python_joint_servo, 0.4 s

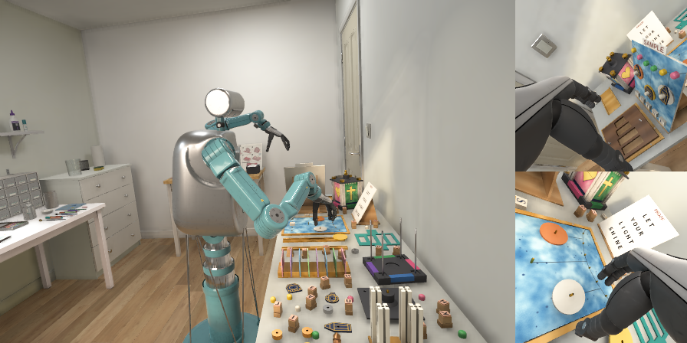R joints 40 28 -47 113 28 -78 26, 481 -88 57, 0 1 -100, 88 48 1, 72, tips 15 3 125, 21 90 126, 4 90 125. L joints 61 113 -32 129 105 -63 17, 360 400 333, 0 0 -100, -99 17 0, 96, tips 15 12 123, 21 -106 124, 4 -106 125. Torso joints 296. Base. Camera 157 -1327 507, 4 98 -17, 99 -6 -8
right.servo_j([0.690, 0.487, -0.815, 1.975, 0.490, -1.355, 0.462])
right.gripper.move(0.072)
right.move_thumb(0.015, 0.003, 0.125)
right.move_index(0.021, 0.090, 0.126)
right.move_middle(0.004, 0.090, 0.125)
left.servo_j([1.057, 1.975, -0.565, 2.250, 1.835, -1.091, 0.292])
left.gripper.move(0.096)
left.move_thumb(0.015, 0.012, 0.123)
left.move_index(0.021, -0.106, 0.124)
left.move_middle(0.004, -0.106, 0.125)
torso.move(0.296)
base.move(0.000, 0.000, 0.000)

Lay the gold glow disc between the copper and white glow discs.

right.servo_j([0.664, 0.438, -0.776, 1.996, 0.297, -1.518, 0.708])
